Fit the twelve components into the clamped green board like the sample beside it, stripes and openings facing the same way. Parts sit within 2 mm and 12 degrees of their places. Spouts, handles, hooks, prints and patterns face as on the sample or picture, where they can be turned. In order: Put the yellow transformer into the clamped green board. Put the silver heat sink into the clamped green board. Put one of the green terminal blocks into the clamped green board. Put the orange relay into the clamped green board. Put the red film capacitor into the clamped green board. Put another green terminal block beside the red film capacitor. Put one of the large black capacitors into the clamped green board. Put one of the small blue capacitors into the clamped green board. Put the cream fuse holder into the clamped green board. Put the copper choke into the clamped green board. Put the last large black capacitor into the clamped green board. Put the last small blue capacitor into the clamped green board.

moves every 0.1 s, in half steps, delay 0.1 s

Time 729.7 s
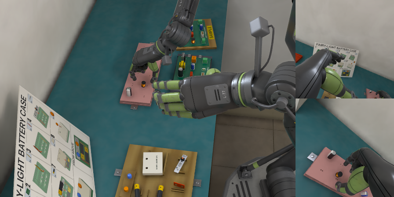C545 R483739519492600500402492518027t515518625i515577626m506543574r490540566l478539559e542661579 L512636404472555579594500534096t515512623i521394624m504394625r487393622l472396602e588674355

Rt500508500i500494500
Rt500503500i500496500
hold
Rt500504499i500493499
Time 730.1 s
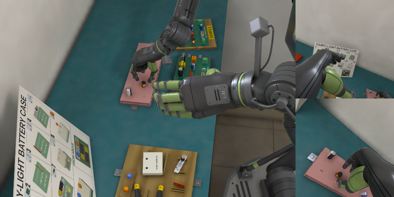C545 R483739519492600500402492518016t515525625i515568626m506543574r490540566l478539559e541661579 L512636404472555579594500534096t515512623i521394624m504394625r487393622l472396602e588674355

Rt499500500i500498500
Rt500502500
Ri500502500
Rt500501500
hold
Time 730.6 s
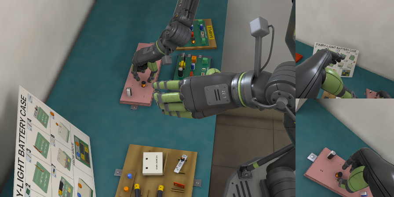C545 R483739519492600500402492518013t515526624i516566626m506543574r490540566l478539559e541661579 L512636404472555579594500534096t515512623i521394624m504394625r487393622l472396602e588674355

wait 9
R501502502t500503499i500497499
R501506502t500508498i500493498m500500498r500500498l501500499
R501510502t500503500i500498500m501500500r499500500l501500500
R500512502t500506499i500495499m500500499r500500499l501500499
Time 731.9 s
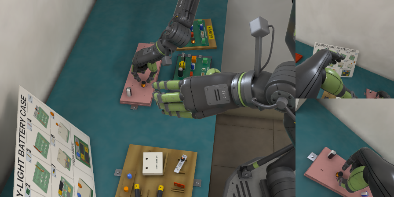C545 R483740519492600500402492518006t515531623i516562624m506543573r490540565l479539559e541662579 L512636404472555579594500534096t515512623i521394624m504394625r487393622l472396602e588674355

R500512502t501509498i501491498m500500497r500500497l500500497
R500510502t500497501i499503501m500500501r500500501l500500501
R501508502t500494501m500500502
R501508502t500494501i499507501m500500502r500500502l500500502
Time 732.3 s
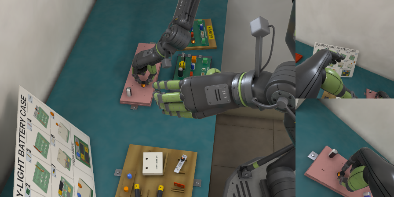C545 R483742520492600500402492518005t515532624i516561625m507543573r490540564l479539558e541663578 L512636404472555579594500534096t515512623i521394624m504394625r487393622l472396602e588674355

Rm500500501r500500501
Rt500499500i500501500
Rt500501500
hold
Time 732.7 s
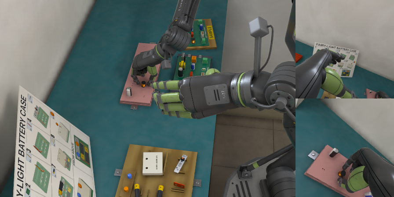C545 R483743520492600500402492518012t515528624i515566625m507543574r490540566l478539560e541664578 L512636404472555579594500534096t515512623i521394624m504394625r487393622l472396602e588674355

hold
hold
R498498501
R495498503
R495498503
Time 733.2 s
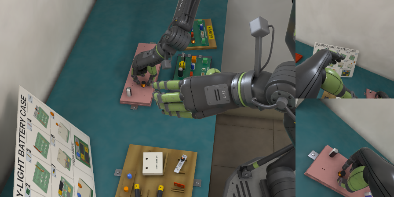C545 R482743520492600500402492518011t515528624i515565625m507543574r490540566l478539560e541664578 L512636404472555579594500534096t515512623i521394624m504394625r487393622l472396602e588674355

R495498503502500500500
R495498503
R495498503
hold
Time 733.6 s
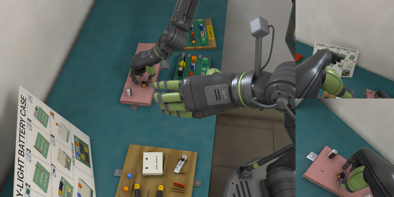C545 R481743520492600501402492518012t515527625i515565625m507543574r490540566l478539560e541664577 L512636404472555579594500534096t515512623i521394624m504394625r487393622l472396602e588674355

Rt500504500
hold
Rt501505499
R500500502t501506499
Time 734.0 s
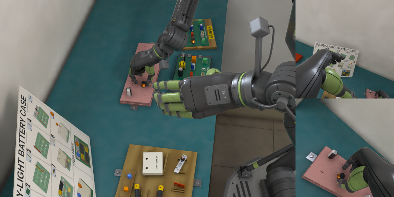C545 R481743520492600501402492518014t515526625i515565625m507543574r490540566l478539560e541664577 L512636404472555579594500534096t515512623i521394624m504394625r487393622l472396602e588674355

hold
Rt501506499
Rt501507498
hold
Rt501507498
Rt502507499
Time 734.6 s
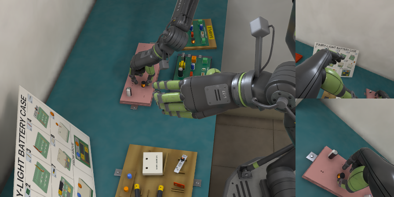C545 R481743520492600501402492518013t514527624i515565625m507543574r490540566l478539560e541664577 L512636404472555579594500534096t515512623i521394624m504394625r487393622l472396602e588674355

Rt502508499
hold
hold
Rt502508498
hold
Rt502509498
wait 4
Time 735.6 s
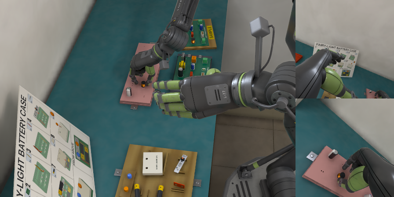C545 R481743520493600501402492518012t515528624i515565625m507543574r490540566l478539560e541664577 L512636404472555579594500534096t515512623i521394624m504394625r487393622l472396602e588674355

Rt502509498
hold
hold
Rt503510498
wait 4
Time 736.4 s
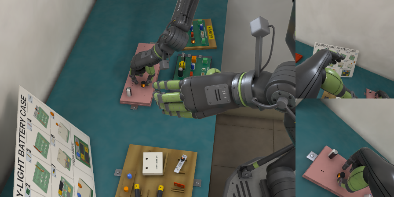C545 R481743520493600501402492518011t515528624i515565625m507543574r490540566l478539560e541664577 L512636404472555579594500534096t515512623i521394624m504394625r487393622l472396602e588674355

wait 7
Rt503510498
hold
hold
hold
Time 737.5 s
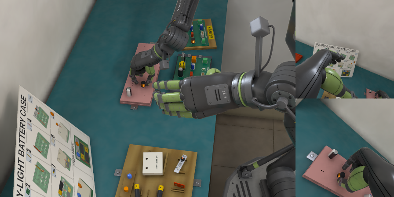C545 R481743520493600501402493518011t515529624i515565625m507543574r490540566l478539560e541664577 L512636404472555579594500534096t515512623i521394624m504394625r487393622l472396602e588674355

hold
hold
hold
hold
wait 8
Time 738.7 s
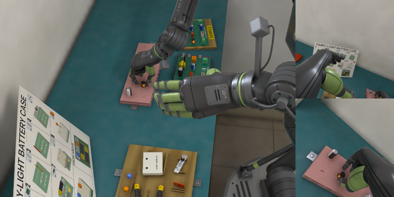C545 R481743520493600501402493518011t515529624i515565625m507543574r490540566l478539560e541664577 L512636404472555579594500534096t515512623i521394624m504394625r487393622l472396602e587674355

hold
hold
hold
hold
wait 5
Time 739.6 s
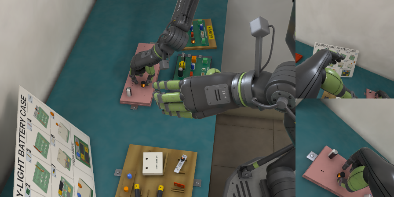C545 R481743520493600501402493518011t515529624i515565625m507543574r490540566l478539560e541664577 L512636404472555579594500534096t515512623i521394624m504394625r487393622l472396602e587674355

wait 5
Rt502509499
hold
hold
hold
Rt503509498
hold
Rt503508497
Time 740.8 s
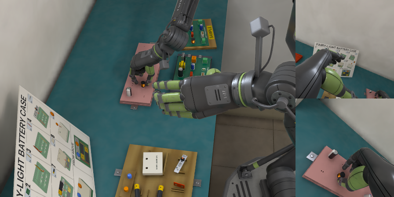C545 R481743520493600501402493518010t515529625i515565625m507543574r490540566l478539560e541664577 L512636404472555579594500534096t515512623i521394624m504394625r487393622l472396602e587674355

hold
hold
hold
hold
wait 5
